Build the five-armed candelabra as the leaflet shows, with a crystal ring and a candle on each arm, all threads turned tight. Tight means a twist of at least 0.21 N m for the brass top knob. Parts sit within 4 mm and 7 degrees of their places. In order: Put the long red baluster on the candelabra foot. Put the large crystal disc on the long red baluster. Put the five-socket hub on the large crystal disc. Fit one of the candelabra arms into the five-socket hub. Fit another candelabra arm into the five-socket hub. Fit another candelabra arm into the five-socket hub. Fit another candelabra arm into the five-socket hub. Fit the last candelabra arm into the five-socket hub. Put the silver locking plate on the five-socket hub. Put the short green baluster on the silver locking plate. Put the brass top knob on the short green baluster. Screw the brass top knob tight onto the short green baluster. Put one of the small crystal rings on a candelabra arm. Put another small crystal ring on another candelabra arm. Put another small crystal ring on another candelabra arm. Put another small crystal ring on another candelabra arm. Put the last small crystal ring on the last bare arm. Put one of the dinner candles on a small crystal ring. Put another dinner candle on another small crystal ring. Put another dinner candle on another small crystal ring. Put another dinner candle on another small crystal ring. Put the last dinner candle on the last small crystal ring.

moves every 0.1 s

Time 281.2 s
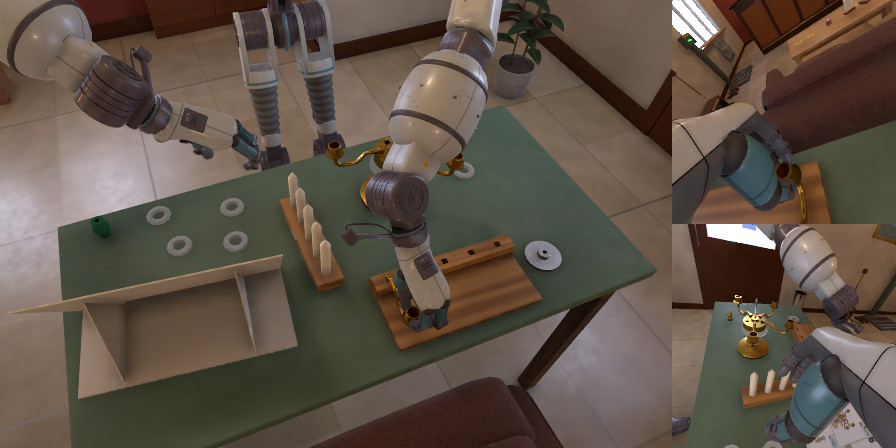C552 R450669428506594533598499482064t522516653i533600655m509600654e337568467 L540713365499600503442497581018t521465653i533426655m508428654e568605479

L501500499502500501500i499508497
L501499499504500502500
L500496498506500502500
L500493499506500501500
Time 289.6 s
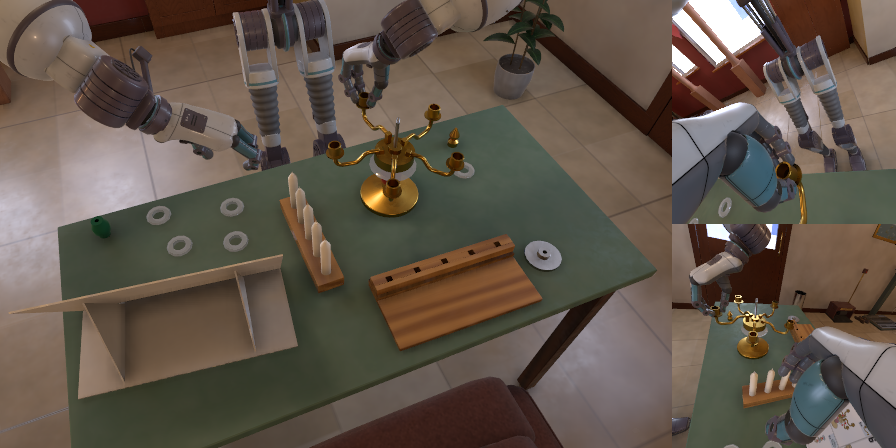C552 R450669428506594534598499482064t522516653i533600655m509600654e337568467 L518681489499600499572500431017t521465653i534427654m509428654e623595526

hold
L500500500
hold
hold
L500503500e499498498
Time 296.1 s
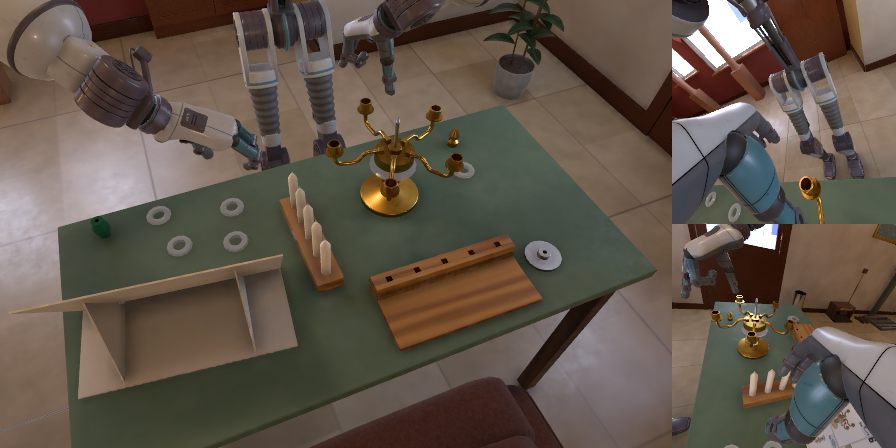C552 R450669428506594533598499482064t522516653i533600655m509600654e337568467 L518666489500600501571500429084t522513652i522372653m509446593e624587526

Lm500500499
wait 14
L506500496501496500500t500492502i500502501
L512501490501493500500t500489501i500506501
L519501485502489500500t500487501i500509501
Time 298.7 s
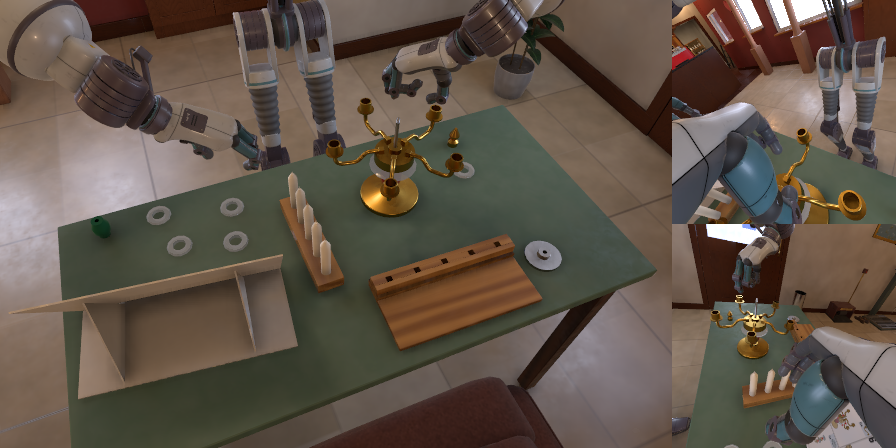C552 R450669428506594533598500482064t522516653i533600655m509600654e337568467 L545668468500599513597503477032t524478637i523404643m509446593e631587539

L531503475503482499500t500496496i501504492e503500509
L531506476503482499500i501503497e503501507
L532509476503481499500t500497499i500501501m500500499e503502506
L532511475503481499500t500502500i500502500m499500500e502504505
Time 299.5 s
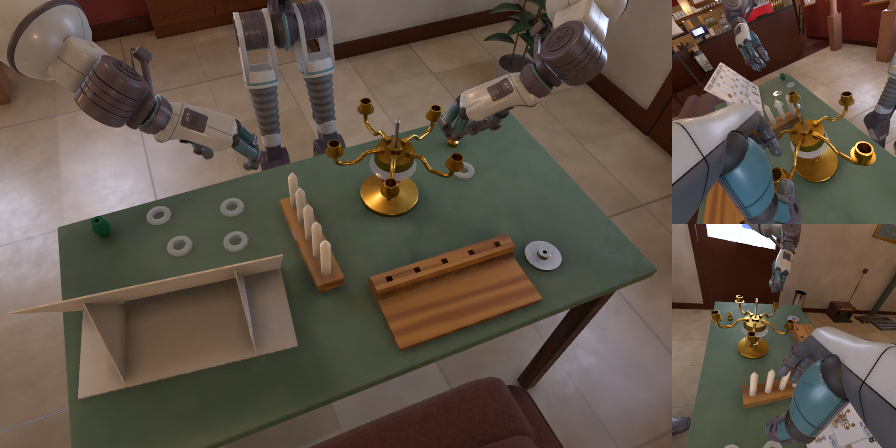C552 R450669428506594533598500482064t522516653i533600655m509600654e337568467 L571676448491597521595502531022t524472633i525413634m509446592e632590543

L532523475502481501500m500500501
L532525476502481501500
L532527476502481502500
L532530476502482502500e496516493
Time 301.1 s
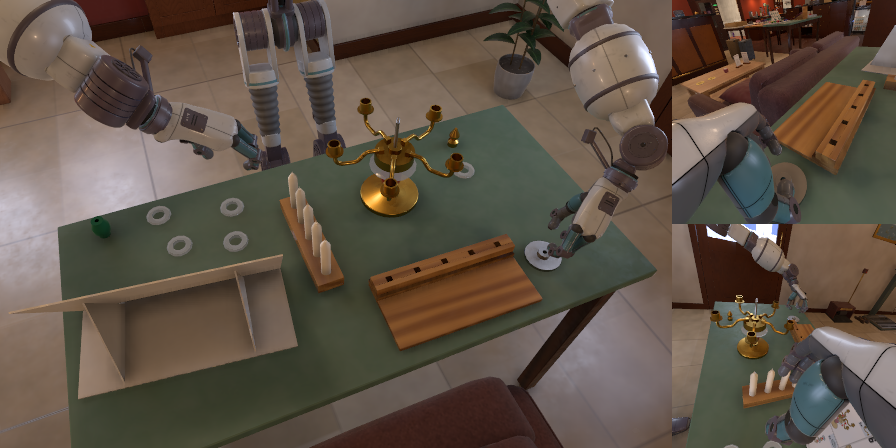C552 R450669428506594533598500482064t522516653i533600655m509600654e337568467 L619719413460591512528500596025t524473633i525410635m509446593e615623525

hold
hold
hold
L497508499499500500500
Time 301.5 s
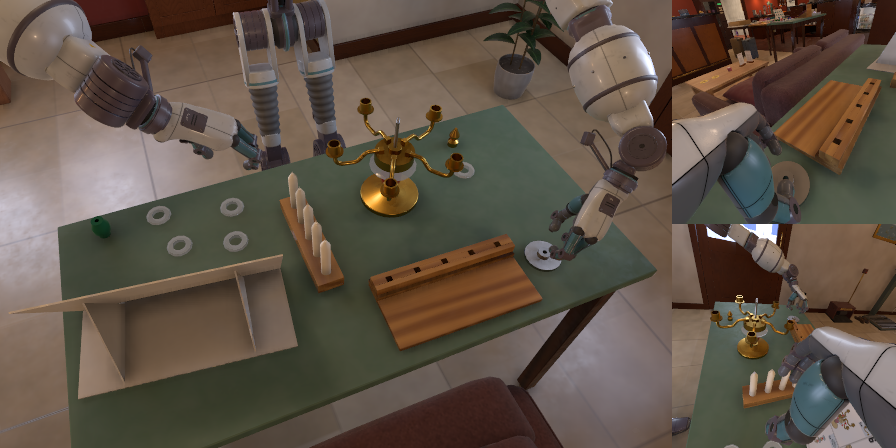C552 R450669428506594533598499482064t522516653i533600655m509600654e337568467 L619720412461591511527500596025t524473633i525410635m509446593e615623525

L496517498e491516497
L496524498
L499525499
L500520499
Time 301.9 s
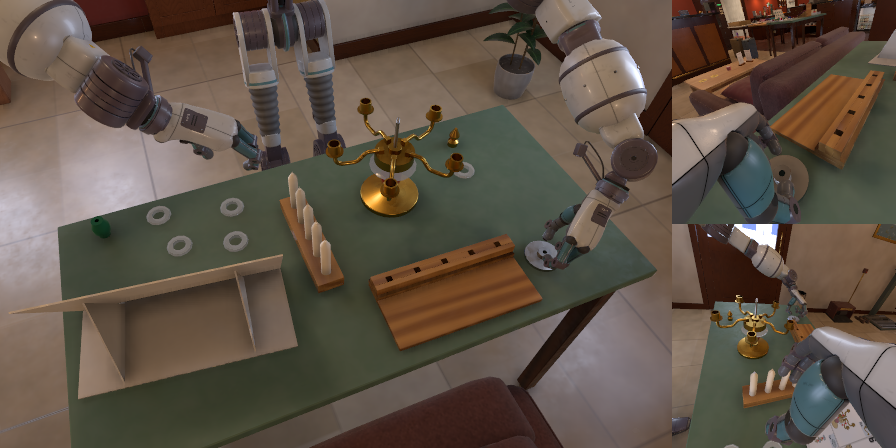C552 R450669428506594533598500482064t522516653i533600655m509600654e337568467 L618728411461591511527500596025t524473633i525410635m509446593e610630522

L500516501
L500509500
L500504500
hold
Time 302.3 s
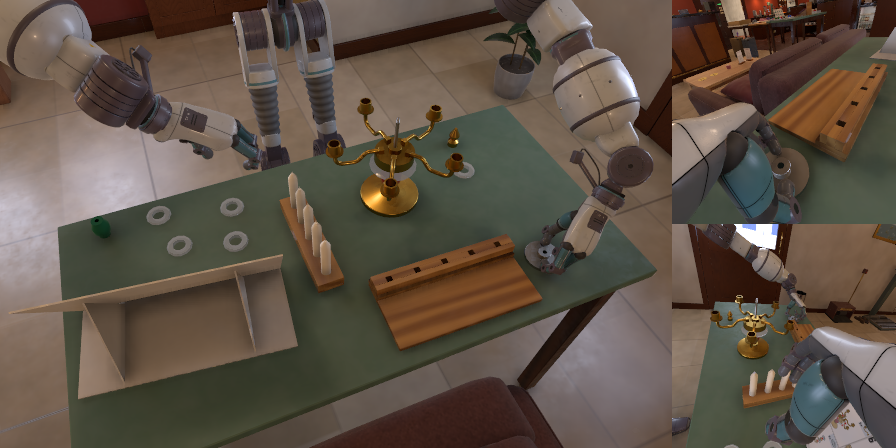C552 R450669428506594533598499482064t522516653i533600655m509600654e337568467 L618732412461591510527500596025t525473633i525410635m509446593e606633520

hold
Lt499498500i500501500
Lt499495500i500504500
hold
Li501504500
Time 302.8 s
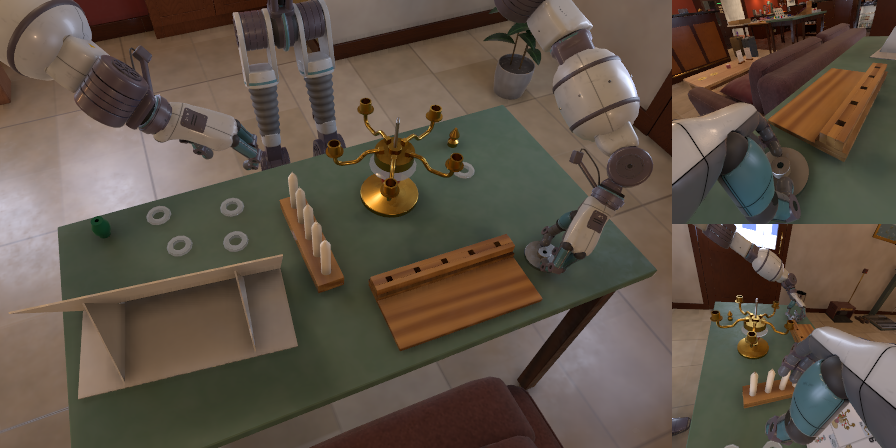C552 R450669428506594533598499482064t522516653i533600655m509600654e337568467 L618732412461591511527500596019t525469633i525414635m509446593e607633520

Li501504501
Li500504501
Lt499498500i500505500
Lt499497500i500505500
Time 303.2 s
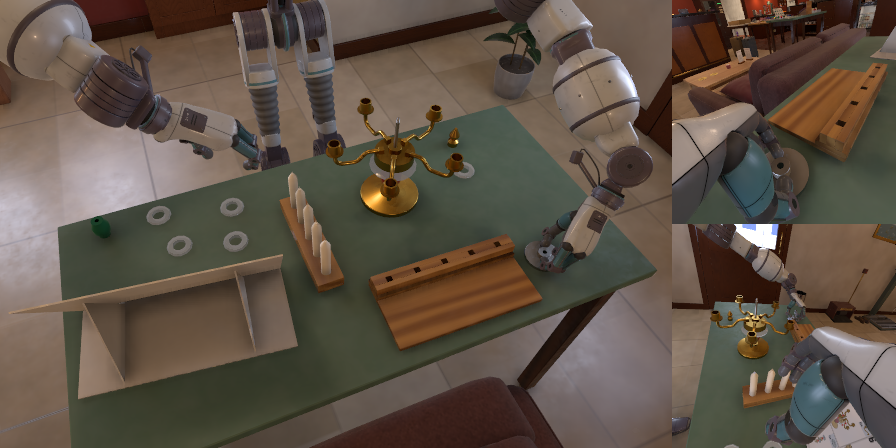C552 R450669428506594533598499482064t522516653i533600655m509600654e337568467 L618732412461591511527500596015t524467633i526419635m509446593e607633520

Lt500496500i501505500
Li500499500
Lt500499501
Lt500498499i501504498m500500499
Lt500495498i501509497m500501496
Lt500492497i502512495
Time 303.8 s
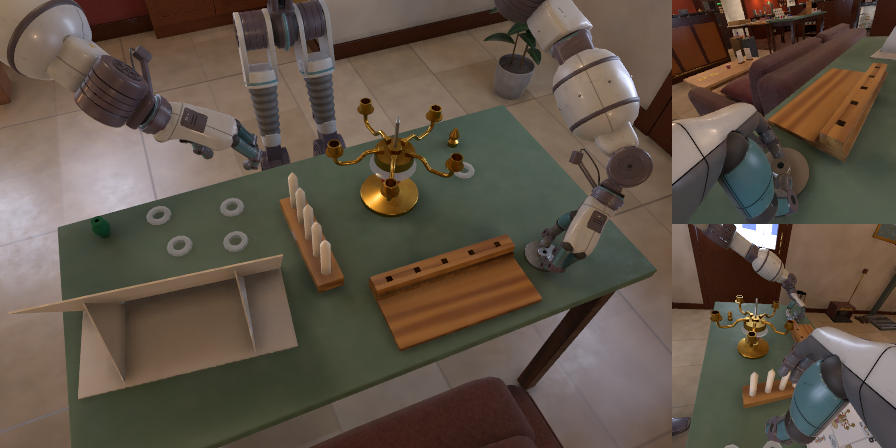C552 R450669428506594533598499482064t522516653i533600655m509600654e337568467 L618732412461591511527500596010t525464632i526421635m509446592e606633520

L499499500m500500496
L499491501t501491497i502511496m500500496
L498480502t500493498i501509497m500500496
L493469504t500494498i501508497m500500496
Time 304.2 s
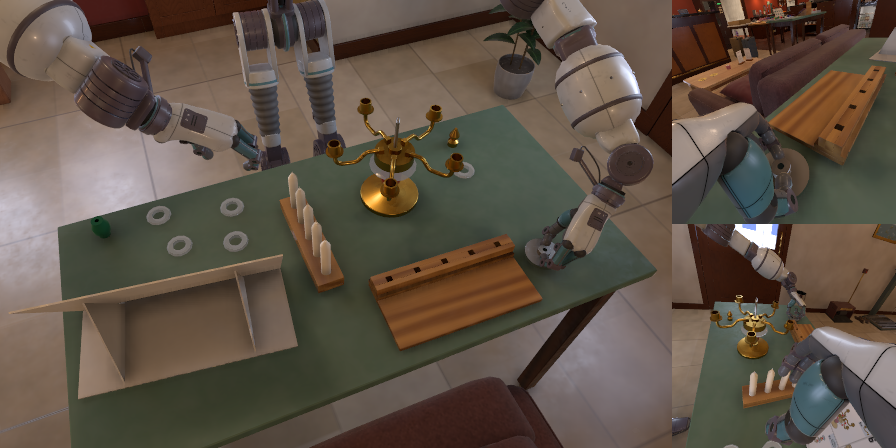C552 R450669428506594534598499482064t522516653i533600655m509600654e337568467 L617729412461592511527500596010t524464633i526422635m509446586e610631523

L485463509t501493497i502509496m500500496e533471530
L476459514t501492497i502510496m500500496e535466534
L471457517t501491497m500500496e532465535
L468457518m500499497e526467532
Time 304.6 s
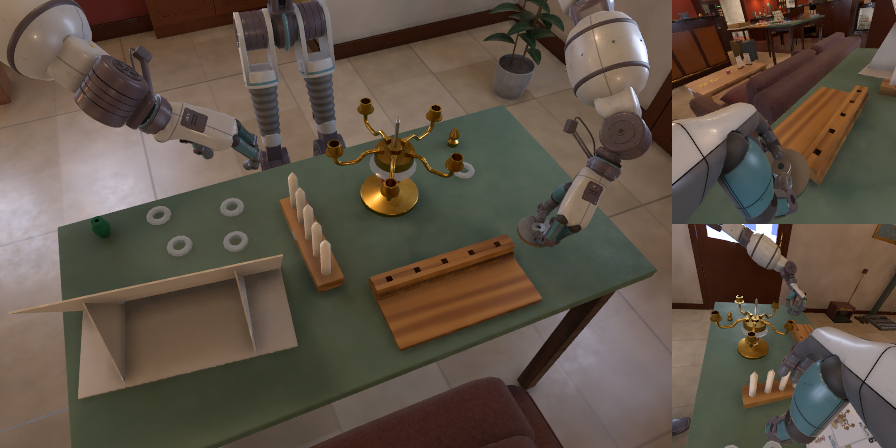C552 R450669428507594533598499482064t522516653i533600655m509600654e337568467 L608713417462592510527500596009t524464633i527422636m509446581e624618537

L468457518e521469529
L468456518e518470526
L468457518e515470523
L468458518500500501500e513471521
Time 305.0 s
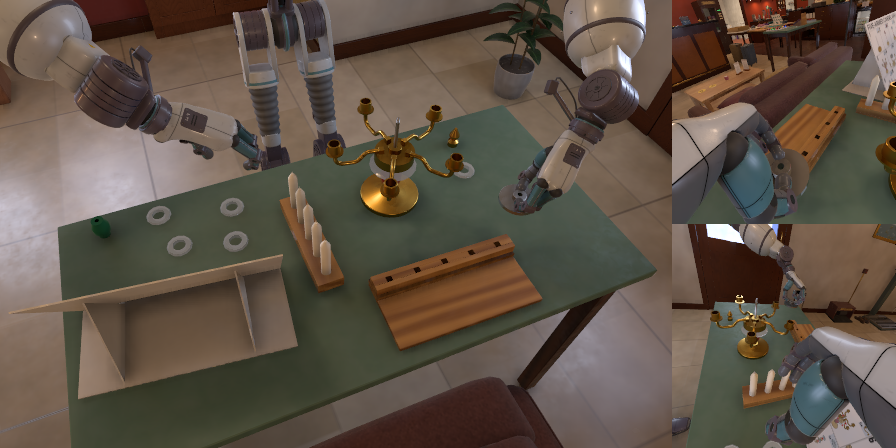C552 R450669428506594534598500482064t522516653i533600655m509600654e337568467 L595695424462592510526500596010t524464633i527422636m509445579e632605548

L468457518e511472519
L466460520e509475518
L464462520e507477516
L461466521e506479514
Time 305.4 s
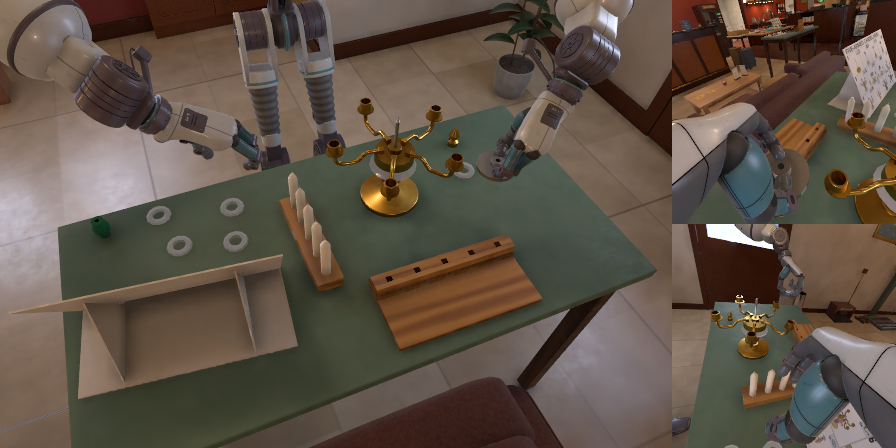C552 R450669428507594534598499482064t522516653i533600655m509600654e337568467 L581678432462592509526501597010t524464633i527422636m509445579e636593556

L459471523e505481512
L456476525e504484511
L455478525e502485508
L454484526e501488505
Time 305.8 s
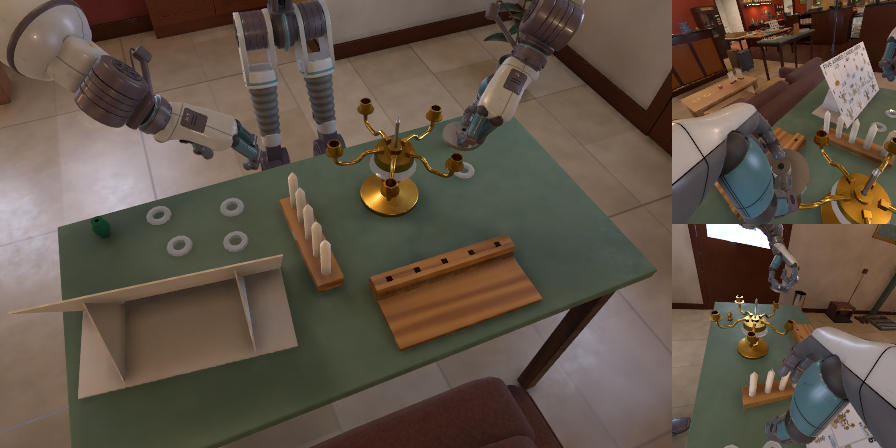C552 R450669428507594533598499482064t522516653i533600655m509600654e337568467 L563667442462592510526501597010t524464633i527422636m509445579e638586561

L453489527e500490501
L452491527e500493499
L454492526e499495497
L460498523e499499495
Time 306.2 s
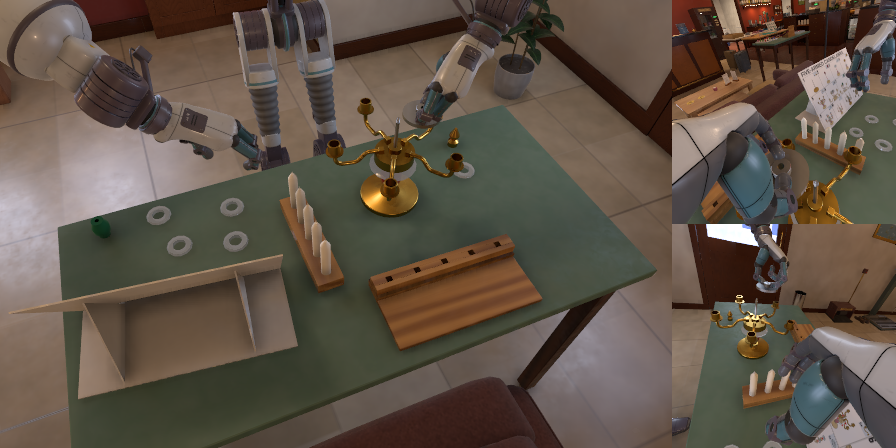C552 R450669428506594534598500482064t522516653i533600655m509600654e337568467 L543663453462592510526501597010t524464633i527422636m509445579e638582561

L468505518e498502493
L481512511e498506493
L493513504500501501500e499506496
L499511501
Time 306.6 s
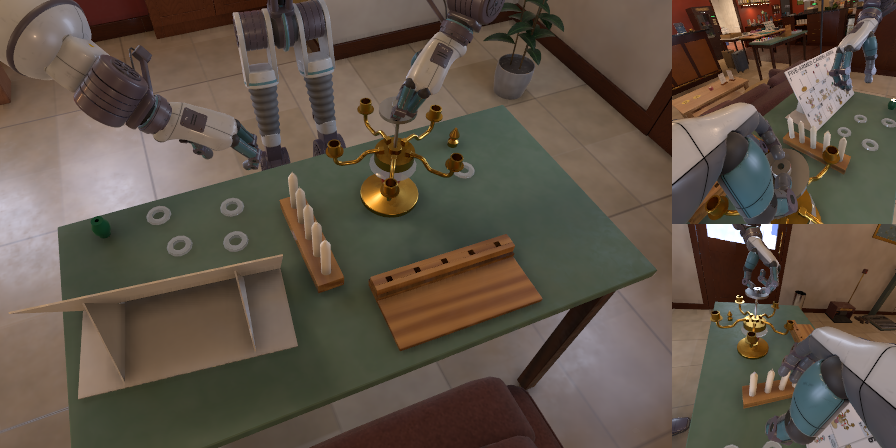C552 R450669428506594534598500482064t522516653i533600655m509600654e337568467 L534667458461592510526501596010t524464633i527422636m509445579e637584558

L500503500500500501500
hold
hold
L500500500
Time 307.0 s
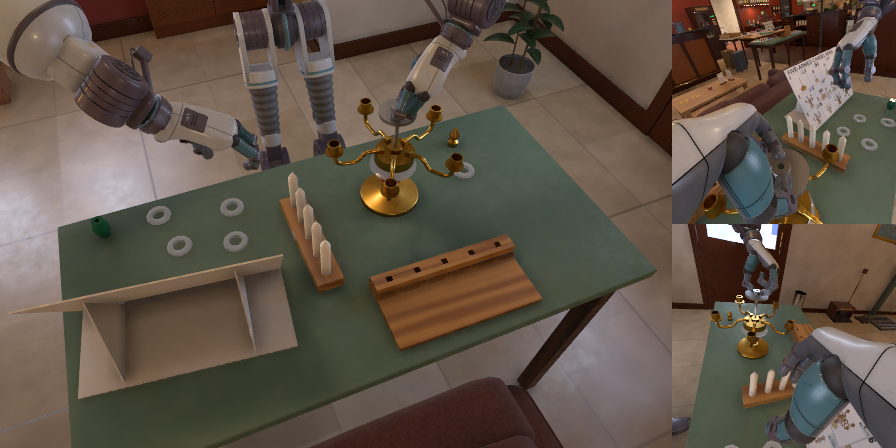C552 R450669428506594533598499482064t522516653i533600655m509600654e337568467 L534668458461591510526501596010t524464633i527422636m509445579e637585558

hold
hold
L500500499
hold
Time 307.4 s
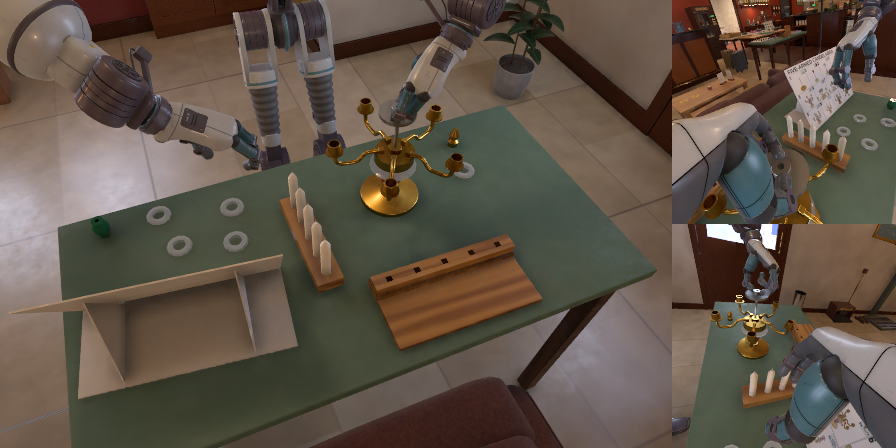C552 R450669428506594533598500482064t522516653i533600655m509600654e337568467 L534668458461591510526501596010t524464633i527422636m509445579e637585558

hold
hold
L502504501
L503509502
L502511502t502491497i501510495m500499499
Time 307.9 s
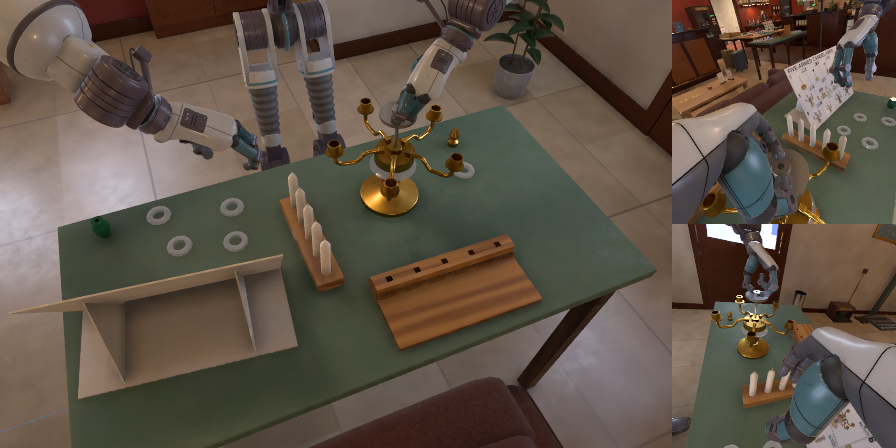C552 R450669428506594533598499482064t522516653i533600655m509600654e337568467 L534670458461591510526501596010t524464633i527422636m509445579e637585559

L501510500
L500512499
L500518500
L500525500e498510494
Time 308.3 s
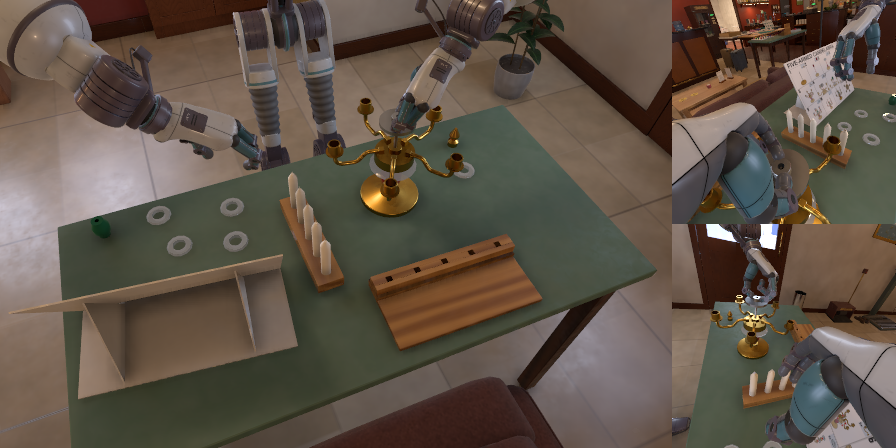C552 R450669428506594533598499482064t522516653i533600655m509600654e337568467 L534676458461591510527501596011t525464633i526422636m509444578e637588557

L501530500e497512493
L501531501e497514494
L500527501e497513495
L500519500
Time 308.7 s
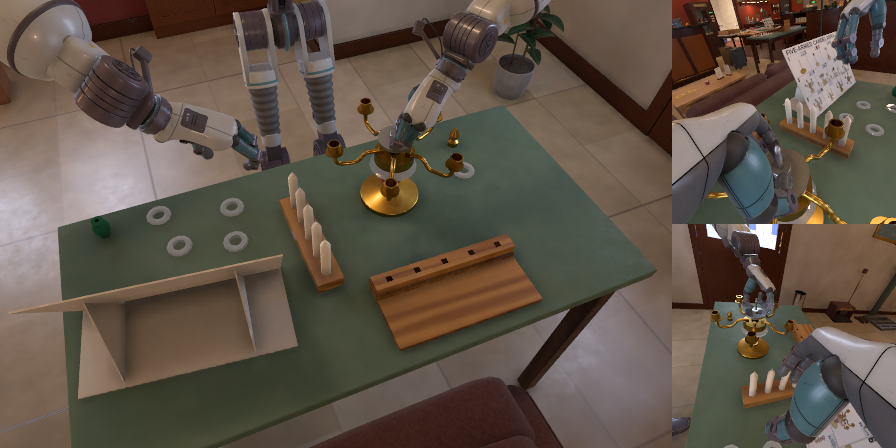C552 R450669428506594534598500482064t522516653i533600655m509600654e337568467 L534688458460591510527501596011t525464633i526422636m509444578e636593555

L500512500
L500506500
L500502500499500499500
hold
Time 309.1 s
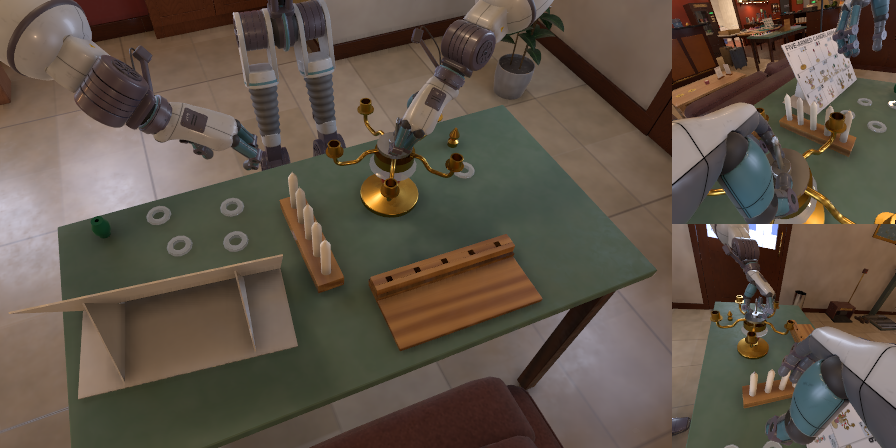C552 R450669428506594533598499482064t522516653i533600655m509600654e337568467 L534691458461591510527501596011t525464633i526422635m509444578e635595554

hold
R492504500499498500500t500502500i500498500m500498500e493510505 Lt501493498i501508497
R482509501498496500500t500505500i500495500m500495500e485519512 Lt500498499i500503499
R470516502497494500500t500506500i500497500m500497500e481526517 Lt500501500i500499500
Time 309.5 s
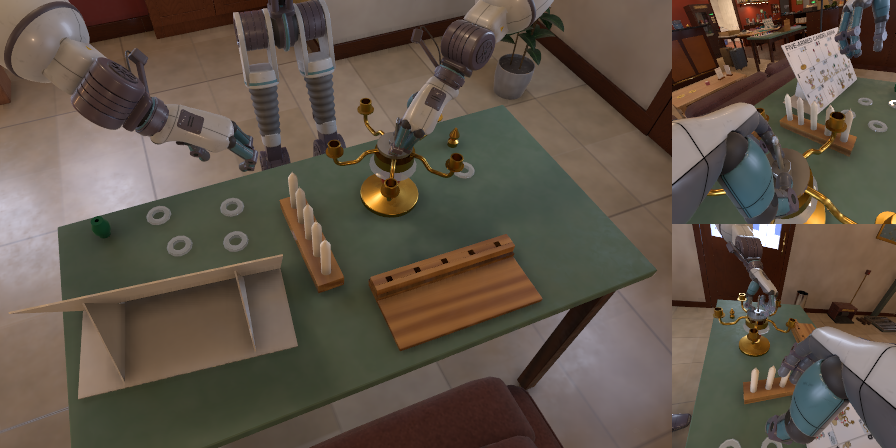C552 R447671428505594532599499485060t522518654i533598655m509598654e335572469 L535691458461592510527501596011t525464633i526422636m509444578e635596554

R463517501496492499500t499500500m500499500e480527521
R457522501495490499500t500501500i500498500m500499500e480524522 Lt500501500
R453524502494489500500t500508499i500494499m500495499 L500499500t500501500i500499500
R452526502494489500500t500501500i500499500m500499500 L503493500t500504500i500497499
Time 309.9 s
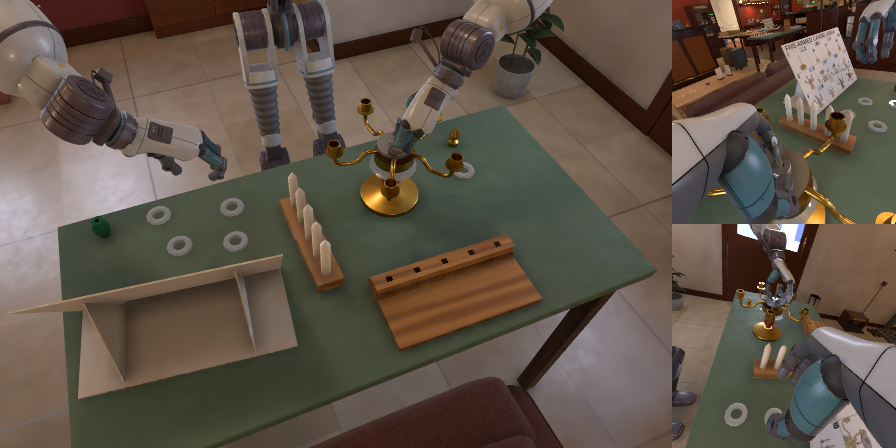C552 R429680429503597526600497499052t522522653i533594655m509595654e326582478 L534691458461592510527501596013t525466633i526420635m509444578e635596554

R452523501494488500500 L506482499t500508500i499491499m500501504
R451525502495488500500 L507474498t499508501i498490499m500502508e502481506
R451525503495488500500 L508471498t499504500i499494500m500502509e503478507
R451524502494489500500 L509469497t499500500m500500508
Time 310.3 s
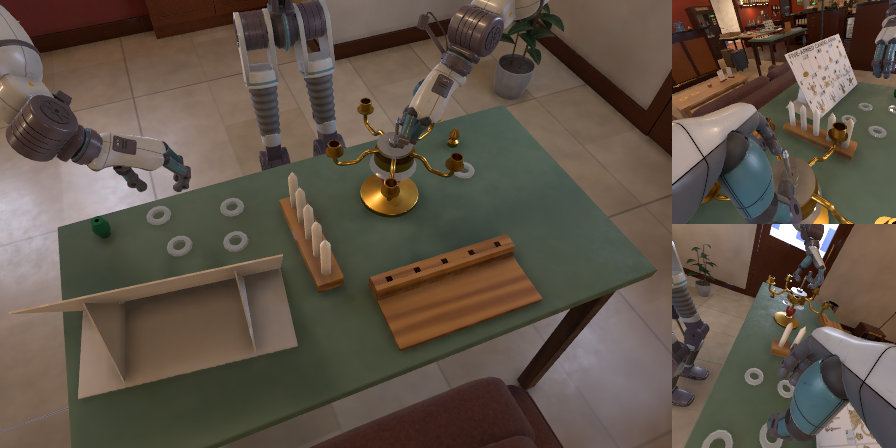C552 R409690428501598518599496516053t521521654i533595655m509595654e321585485 L537681457461592509526502596025t525474633i525410635m509446586e636589557

R451527503494489500500 L511473499m500499506
R451525502494488500500 L521475505m500499504
R452524502494488501500 L532482512
R452524502494489501500 L542490519501501499500m500500501
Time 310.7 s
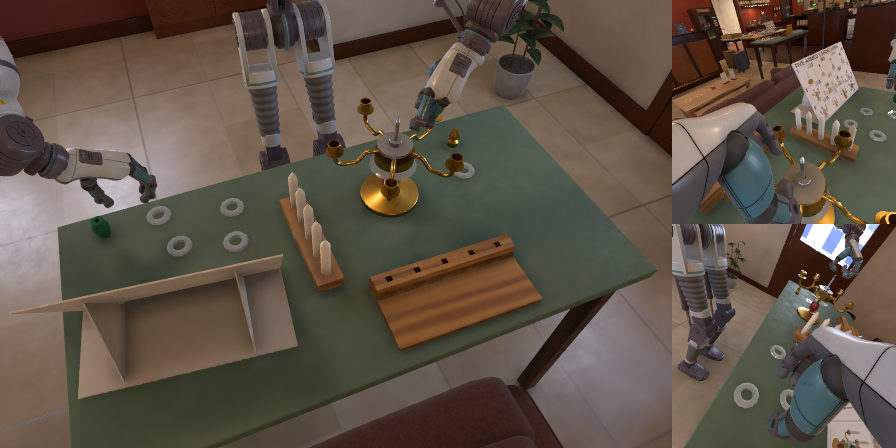C552 R388701429500600509594497533054t521521654i533595655m509595654e317588491 L546672460461592509526501596025t524473633i525411635m509445592e639584567

R454523502495489501500 L546496522500502499500
R459520502496490500500 L548498523500502499500e504500546
R466518501496492500500 L549499524e502500545
R474514500497494501500 L548498523501502499500e501501543
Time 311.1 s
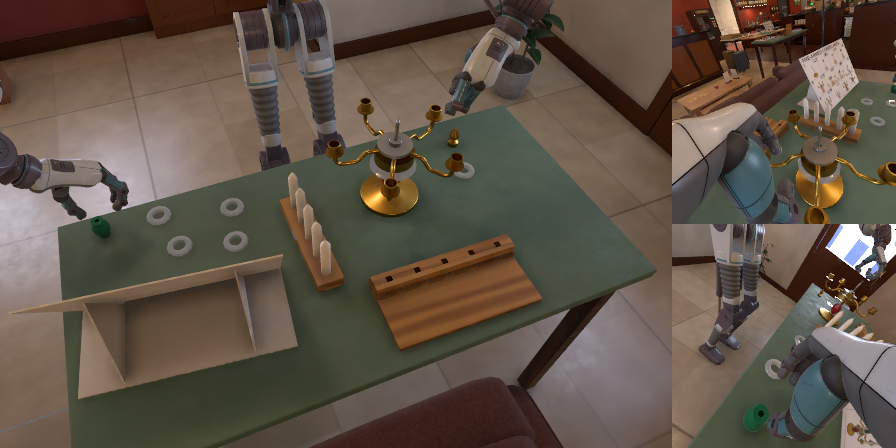C552 R371709429501600502589498546054t521521654i533595655m509595654e316589493 L565670470463592510529502596025t524473633i525411635m509446592e640584587

R482510501498496501500 L548500524501502499500e499503540
R492503500 L549498524500502499500
L549498524500502498500
R500501500500500501500 L548501525
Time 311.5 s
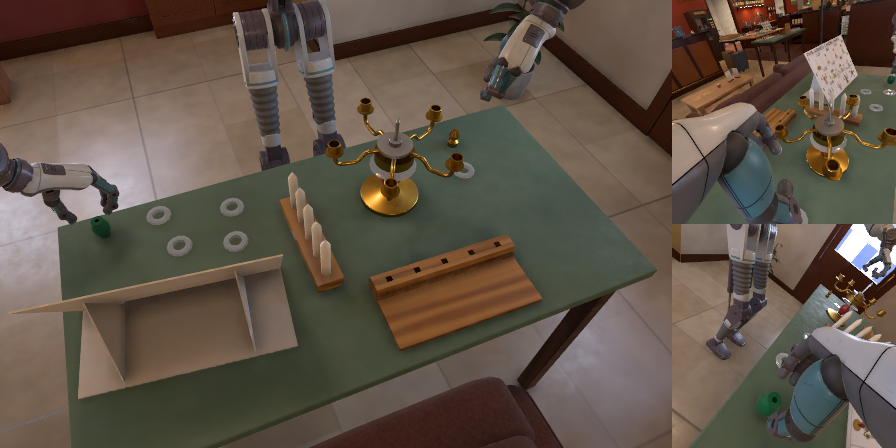C552 R366712429500600500587499549054t521521654i533595655m509595654e316589493 L586670480465593510531501595025t524473633i525411635m509446592e639586604

L548499523501502499500
L547499523501502499500
L546498522
L540499520501501498500
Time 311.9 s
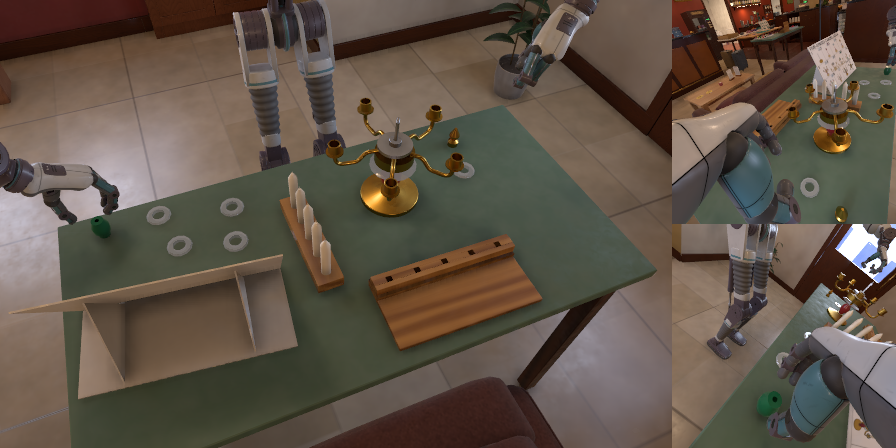C552 R366712429500600500587500549054t521521654i533595655m509595654e316589493 L605669490466593511533501594024t524473633i525411635m509446592e637586616

L533499516
L524500512501501499500
L517500508
L510500504
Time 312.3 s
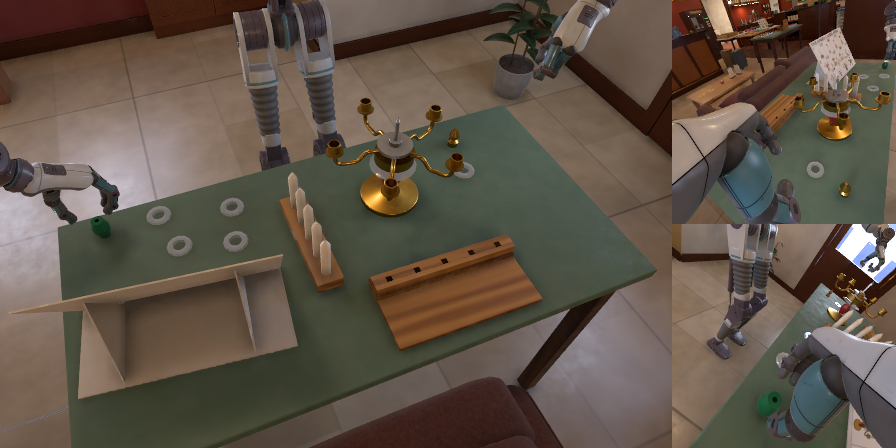C552 R366712429500600500587500549054t521521654i533595655m509595654e316589493 L616669496467594512534500594024t524473633i525411635m509446592e635586620

hold
hold
hold
hold
R502509502500499500500
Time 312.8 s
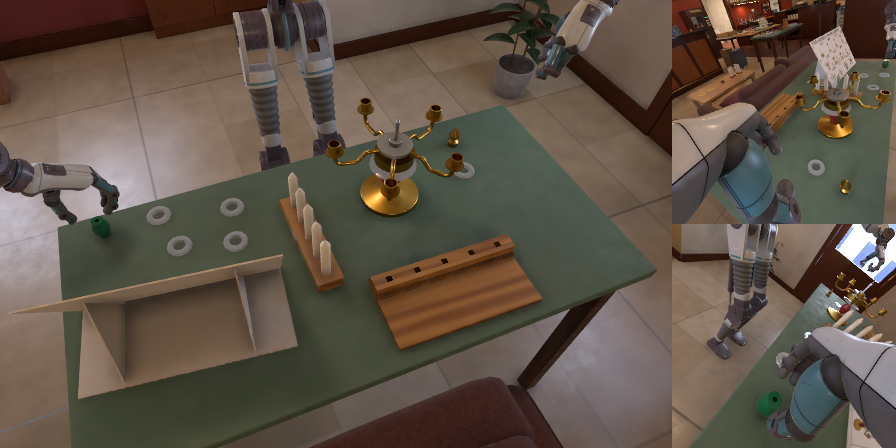C552 R366712429500600500587500549054t521521654i533595655m509595654e316589493 L617669496468594512534500594024t524473633i525411635m509446592e635586620

R503518504
R503525504
R501525501499500500500
R500523500
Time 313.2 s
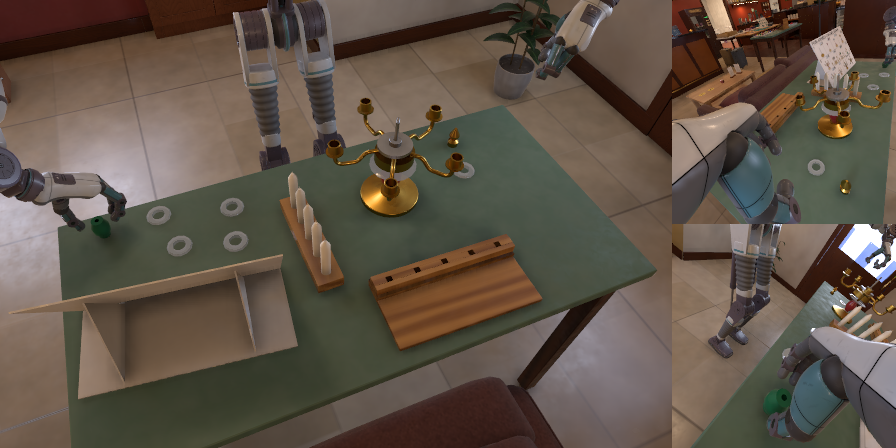C552 R367721430500600500587500550054t521521654i533595655m509595654e319592489 L617669496468594512534500594024t524473633i525411635m509446592e635586620

R500518500
R500510501
hold
hold
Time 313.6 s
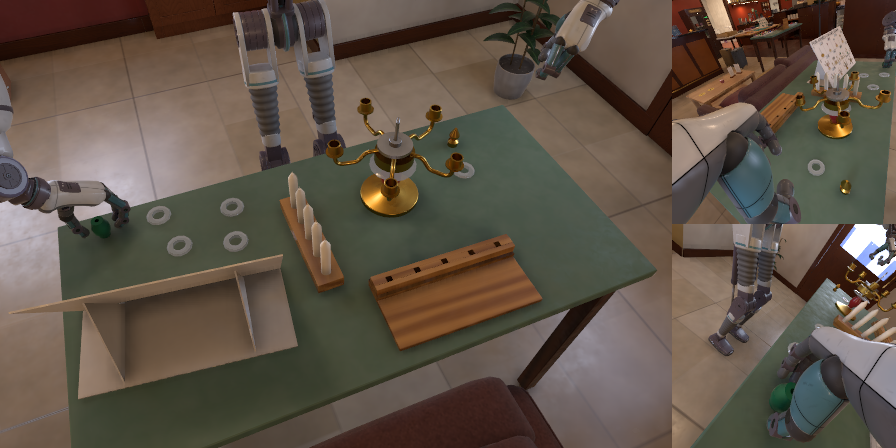C552 R367726430500600500587500550054t521521654i533595655m509595654e320593487 L617669496468594512534500594024t524473633i525411635m509446592e635586620

hold
hold
Rt500503500i500496500m500497500
Rt500505500i500494500m500495500
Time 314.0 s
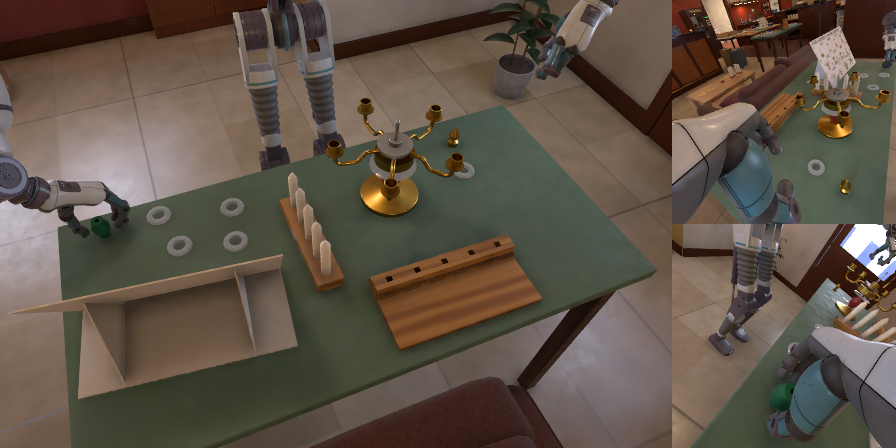C552 R367726430500600500587500550050t521522654i533592655m509593654e320593487 L617669496468594512534500594024t524473633i525411635m509446592e635586620

Ri500494500
Rt500505500i500494500m500495500
Rt500505500i500494500m500495500
Rt500505500i500494500m500495500
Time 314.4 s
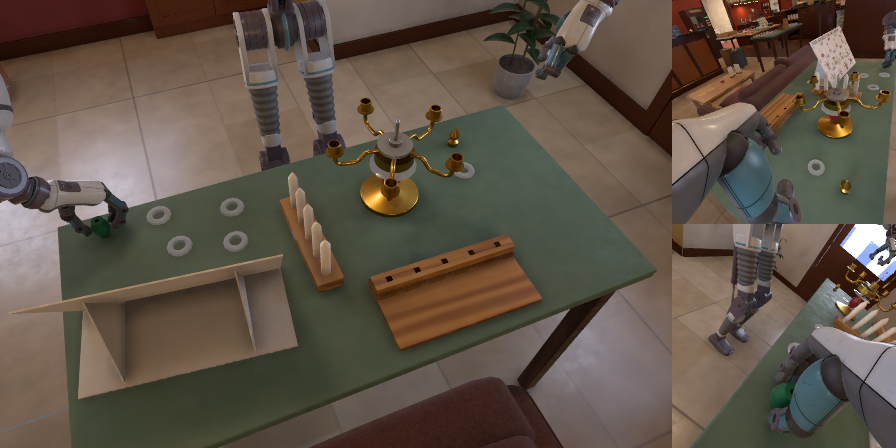C552 R367726430500600500587500550037t522528654i533584655m509587654e320593487 L617669496468594512534500594024t524473633i525411635m509446592e635586620

Rt500505500i500494500m500495500
Rt500500499i500494499m500495500
Rt500502499i500498499m501500500
Rt500511498i500496499m500498499
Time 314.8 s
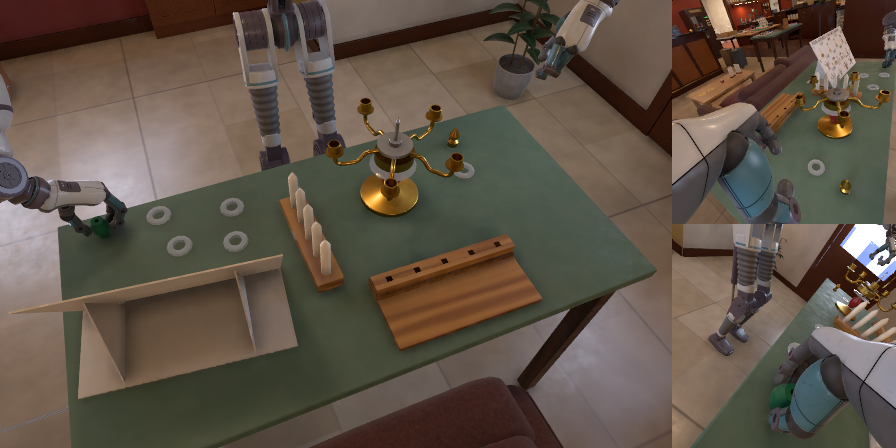C552 R367726430500600500587500550034t521528653i534581655m509584655e320593487 L617669496468594512534500594024t524473633i525411635m509446592e635586620

Rt501520496i499493498m500495498
Rt502523494i499490497m499491496
R501494500i498489497
R502485500i498488497m499489497
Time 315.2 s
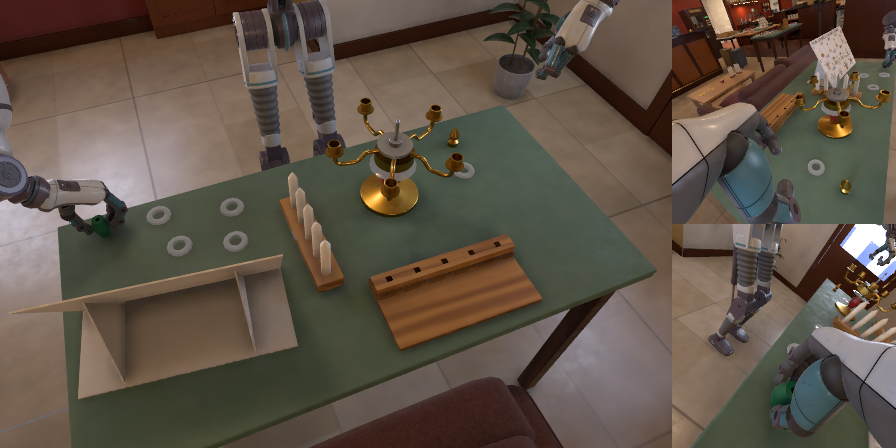C552 R367724430500600499587500550030t521532653i534581655m509584654e320593487 L617669496468594512534500594024t524473633i525411635m509446592e635586620

R510477501
R523474505
R537475507
R546478508
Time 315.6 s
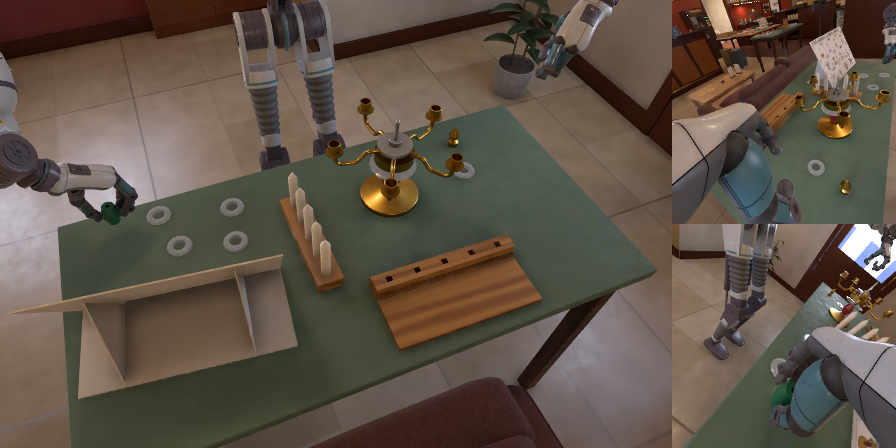C552 R378714432499600499587501550030t521532653i534581655m509584655e317591491 L617669497468594512534500594024t524473633i525411635m509446592e635586620

R551480508
R553481508
R553481509501500499500e506495489
R553480509
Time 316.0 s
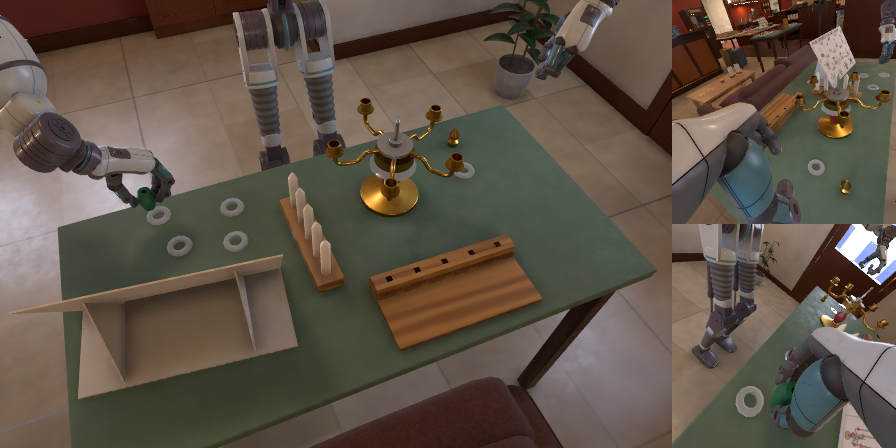C552 R400706436499600500587501550030t521532653i534581655m509584655e319589489 L617669496468594512534500594024t524473633i525411635m509446592e636586620

R553480509
R552481509
R552481508
R553480508e515494478
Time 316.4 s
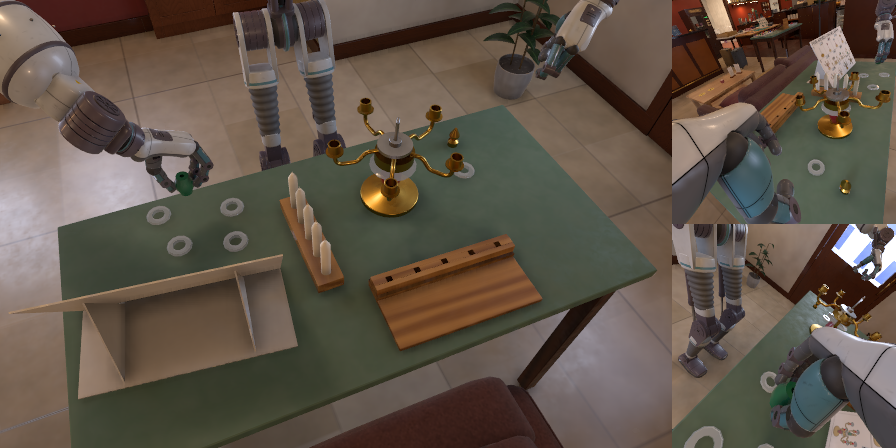C552 R422698440499600500587501550030t521532653i534581655m509584655e323588482 L617669496468594512534500594024t524473633i525411635m509446592e635586620

R553480509e518493476
R553480509e520493475
R553480509e522494474
R553482510e523493473
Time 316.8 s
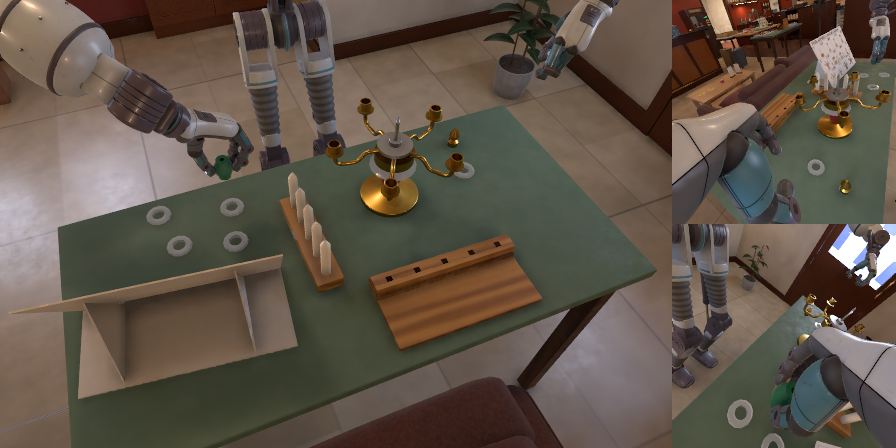C552 R444690444499600500587501550030t521532653i534581655m509584655e332585471 L617669496468594512534499594024t524473633i525411635m509446592e636586620

R553481509e526493472
R552480509e529491472
R553480509e532491472
R553480509e535489472
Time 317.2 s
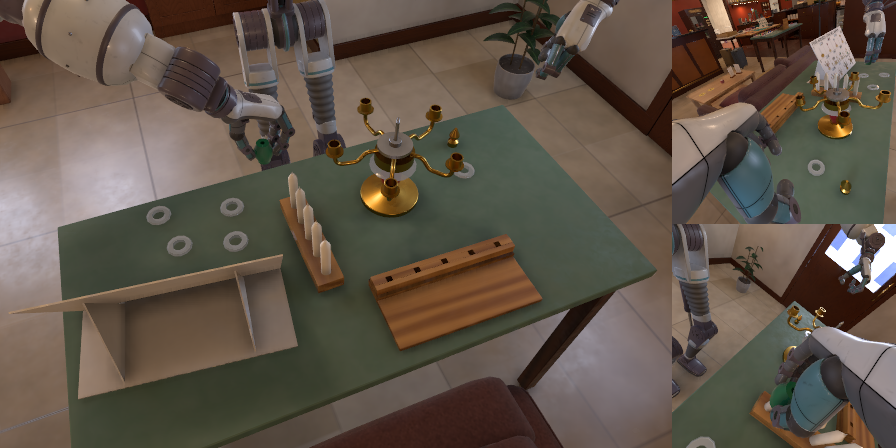C552 R466682448499600500587501550030t521532653i534581655m509584655e345581459 L617668496468594512534500594024t524473633i525411635m509446592e635586620

R553480509e537489472
R553480509e539488473
R553480509e541487475
R553480510t503521495m500489496e543486477
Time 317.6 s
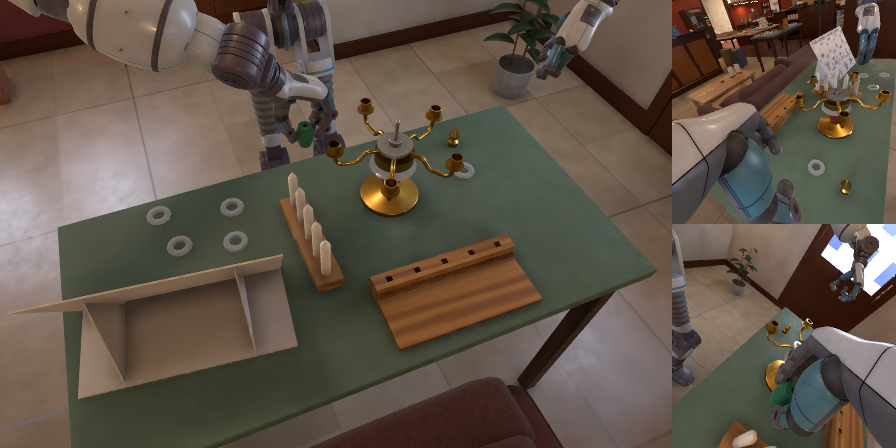C552 R488674452499600499587501550030t521532653i534581655m509584655e362576447 L617669496468594512534500594024t524473633i525411635m509446592e635586620

R553480510e544487478
R552481510e545487480
R552480509e546486483
R553479509e547485486
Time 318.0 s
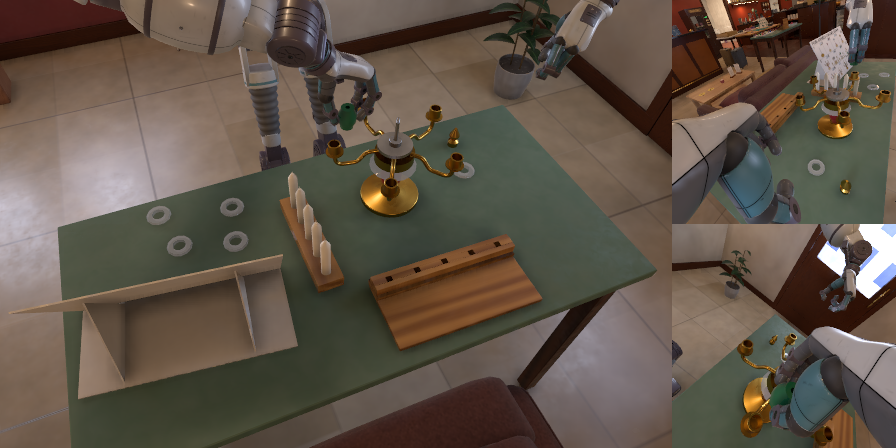C552 R509665456499600499587501550030t522531653i534581655m509584655e382570439 L617668496468594512534500594024t524473633i525411635m509446592e635586620

R552480510500500499500e548486488
R552481510e548488489
R548484508e544490492
R541491507e539494494
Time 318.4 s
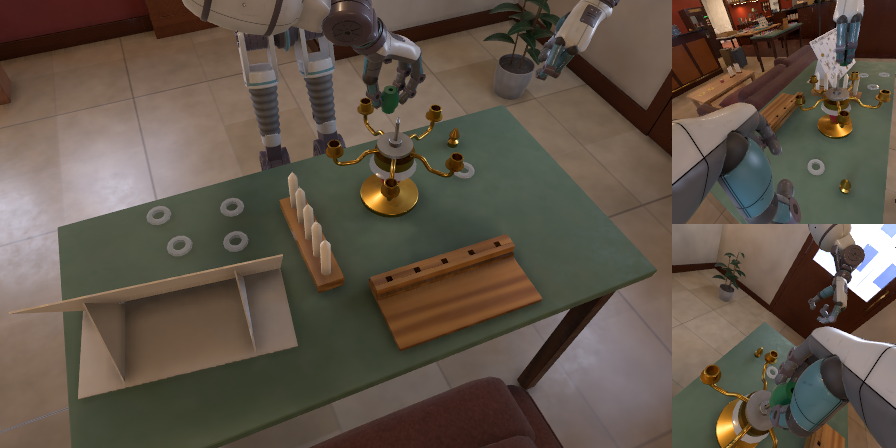C552 R530659461499600500587501550030t522531653i534581655m509584655e403565435 L617669496468594512534500594024t524473633i525411635m509446592e635586620

R529500505e528499497
R514511503e516506497
R504511500e505506499
R499508500e501504499
